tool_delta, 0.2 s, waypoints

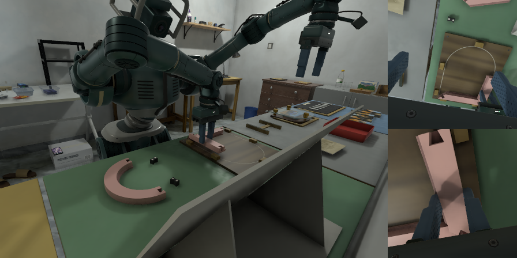R 61 291 658, 0 100 0, -75 0 -66, 29. L 349 38 620, 0 100 0, -76 0 -66, 110. Base. Camera 337, 2 36 93, 100 -6 0

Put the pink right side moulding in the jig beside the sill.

R499500510500500500488 L500500500 B500500500
